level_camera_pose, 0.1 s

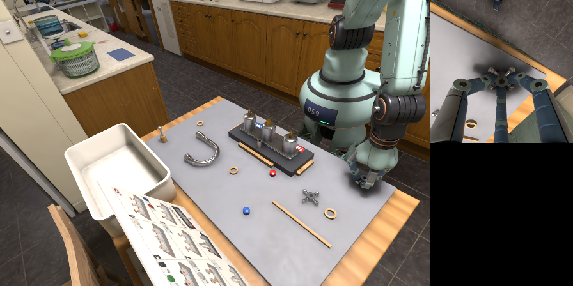R 373 585 438, 1 100 -1, 60 -1 -80, 18, tips 0 -20 147, 18 11 147, -9 5 147. Base. Camera 1472, -8 66 75, 99 12 0
R593646359501600499560499420018t500500500i500500500m500500500 B500500500

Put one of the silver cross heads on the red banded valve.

R593646359501600499560499420015t500501500i499500500m503498500
